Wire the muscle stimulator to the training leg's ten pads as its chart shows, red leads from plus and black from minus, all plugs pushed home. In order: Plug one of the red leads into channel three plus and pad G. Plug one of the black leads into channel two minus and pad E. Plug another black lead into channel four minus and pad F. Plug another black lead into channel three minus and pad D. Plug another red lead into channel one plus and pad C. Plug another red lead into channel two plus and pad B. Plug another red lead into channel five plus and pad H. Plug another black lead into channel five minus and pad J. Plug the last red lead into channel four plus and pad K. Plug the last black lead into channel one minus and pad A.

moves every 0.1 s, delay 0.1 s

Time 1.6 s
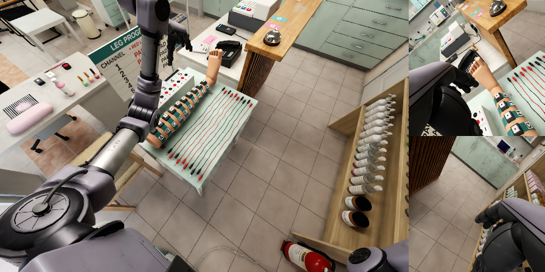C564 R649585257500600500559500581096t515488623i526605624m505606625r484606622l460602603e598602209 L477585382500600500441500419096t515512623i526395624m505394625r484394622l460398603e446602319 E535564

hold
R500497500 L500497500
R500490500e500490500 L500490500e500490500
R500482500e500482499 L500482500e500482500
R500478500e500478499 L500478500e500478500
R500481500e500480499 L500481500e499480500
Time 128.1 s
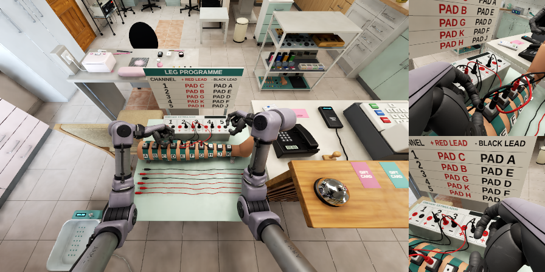C561 R524629330441580485497516599009t515529608i522563609m505544574r489540566l473538559e539639252 L458649326559571463453493412001t516465609i522444610m505455563r488457555l472459550e422643247 E500560

hold
hold
L501501501499500501500
L501501502498500502500
R501500500 L501503502
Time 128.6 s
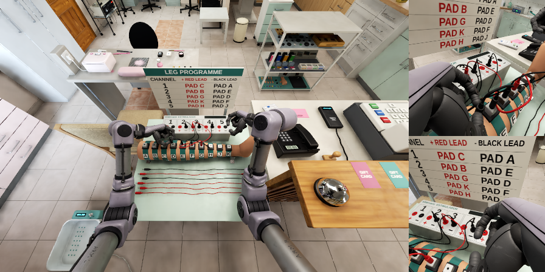C561 R524629330441580485497516599009t515529608i522563609m505544574r489540566l473538559e539639252 L458649326559571462453492412001t516465609i522444610m505455563r488457555l472459550e422643247 E500560

L500504501499500501500t501489495i499510495l500501501
L500505499
L500505500
L500505500
L501504500
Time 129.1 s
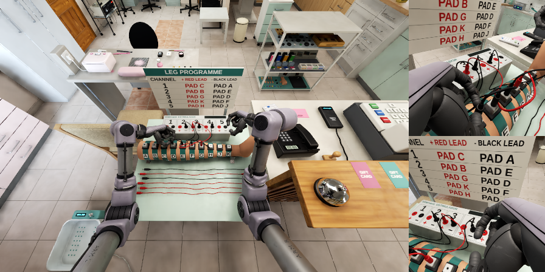C561 R524629330441580485497516599009t515529608i522563609m505544574r489540566l473538559e539639252 L458651326558572461453490412000t514465609i522444610m505454563r488457555l472460551e423643248 E500560

Lt502488494i499511493
hold
L500501500t503486493i499513492
Lt504484492i499515490
Lt504481490i499517488r500500501
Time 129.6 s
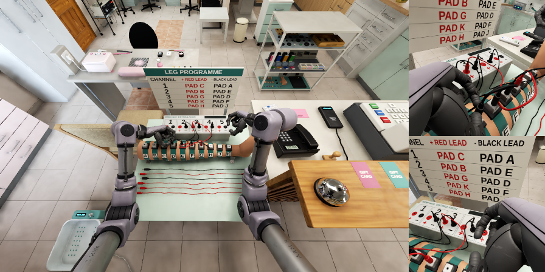C561 R524629330441580485497516599009t515529608i522563609m505544574r489540566l473538559e539639252 L458652326558572461453490412000t514465609i522445610m505455563r488457555l472460551e424643248 E500560

L500502499t504479488i498519486
L500503499t504478487i498520485
L500505499
L501506498
L501507498
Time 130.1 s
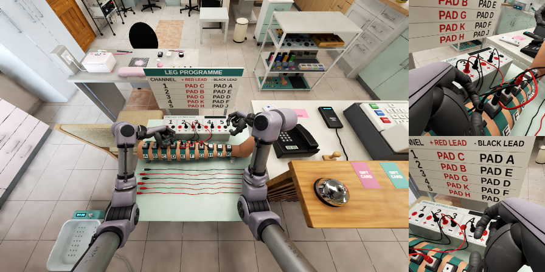C561 R524629330441580485497516599009t515529608i522563609m505544574r489540566l473538559e539639252 L458653326558572461453490412000t514465609i522445610m505454563r488457556l472460551e424643247 E500560

L500506498
L500507498
L501508498
L501509497
L501509497
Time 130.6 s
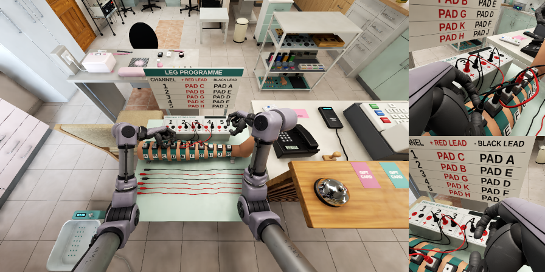C561 R524629330441580485497516599009t515529608i522563609m505544574r489540566l473538559e539639252 L458654326558572462453491412000t514465609i522444610m505455563r488457556l472460551e424644247 E500560

R500500499
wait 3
Lt505481489i499518487m500501501
L500503498t503490495i499508494m500501504r500502504l500501503
L500502498t502501499i500497498m500500507r500501506l500500506
L500501498t502506501i501493500m500501509r500503507l501502507
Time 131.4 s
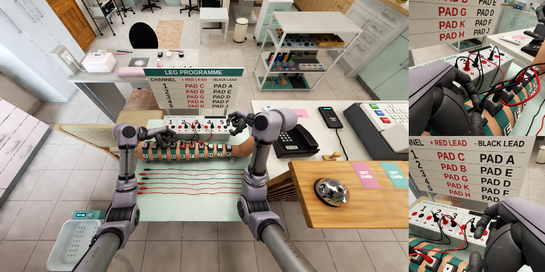C561 R524629330441580485497516599009t515529608i522563609m505544574r489540566l473538559e539639252 L458655326558572461453490412000t514465608i522444610m505456565r488458558l472461553e424644246 E500560

L500499498t502507501i501492501m500501508r500502507l500502506
L500497499i501493501
L500493500t500502499i500498500r500500502
L500487500
L499478501501499501500
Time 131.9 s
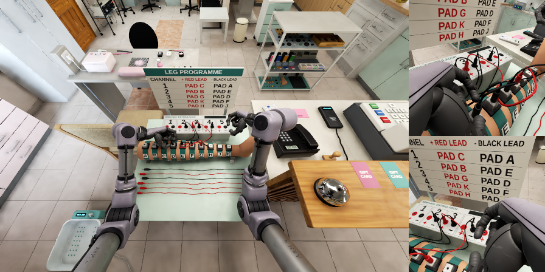C561 R524629330441580485497516599009t515529608i522563609m505544574r489540566l473538559e539639252 L458653325558572461453490412010t516471608i522436610m505457575r489460566l473463560e424644246 E500560

L498472501501498503500t500499500i500501500
L494471503502495507500
L490475504503491511500
L488480505504488514500
L489484505504488514500
